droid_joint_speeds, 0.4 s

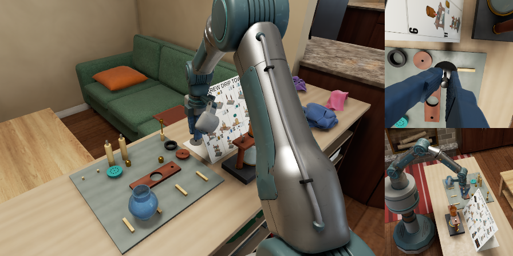R joints 14 42 89 0 49 -105, 628 -151 166, 0 0 -100, -100 -1 0, 12. Torso joints 229. Base. Camera -33 223 713, 73 -39 -56, -47 -88 0

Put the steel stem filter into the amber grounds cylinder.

[0.29, -0.25, -0.07, 0.00, 0.32, -0.29, 0.92, 0.000, 0.000, 0.000, 0.000]
